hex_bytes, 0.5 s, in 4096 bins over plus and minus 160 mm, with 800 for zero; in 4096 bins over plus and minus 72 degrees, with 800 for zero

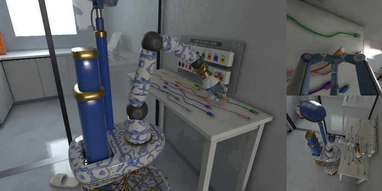R 433 410 908, 54 78 -30, -7 -31 -95, 2, tips 0 -10 132, 6 3 129, -8 6 132. Base. Camera 443, 0 39 92, 100 1 0

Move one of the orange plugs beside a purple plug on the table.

78A8C171781E86A7A3FFF800800800800800800800800800800800800
